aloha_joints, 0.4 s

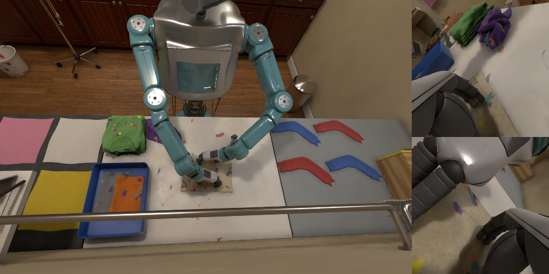R joints 77 -8 -88 22 111 -47 -76, 611 52 16, 19 -1 -98, 7 100 1, 62, tips 15 8 124, 21 85 125, 4 85 125. L joints 69 27 -81 77 96 -54 -55, 497 60 16, 1 -1 -100, 3 100 -1, 63, tips 15 -7 125, 21 -85 126, 4 -85 126. Torso joints 300. Base. Camera 804 -40 905, -45 9 -89, 3 100 9
[1.206, 0.480, -1.410, 1.338, 1.682, -0.949, -0.954, 0.65, 0.015, -0.007, 0.125, 0.021, -0.085, 0.126, 0.004, -0.085, 0.126, 1.343, -0.145, -1.536, 0.385, 1.940, -0.818, -1.319, 0.65, 0.015, 0.008, 0.124, 0.021, 0.085, 0.125, 0.004, 0.085, 0.125, 0.300, 0.000, 0.000, 0.000]

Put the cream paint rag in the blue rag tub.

[1.205, 0.478, -1.410, 1.334, 1.682, -0.949, -0.957, 0.56, 0.015, -0.012, 0.125, 0.021, -0.081, 0.126, 0.004, -0.080, 0.126, 1.340, -0.161, -1.532, 0.353, 1.943, -0.824, -1.338, 0.54, 0.015, 0.014, 0.124, 0.021, 0.080, 0.125, 0.004, 0.080, 0.125, 0.299, 0.000, 0.000, 0.000]
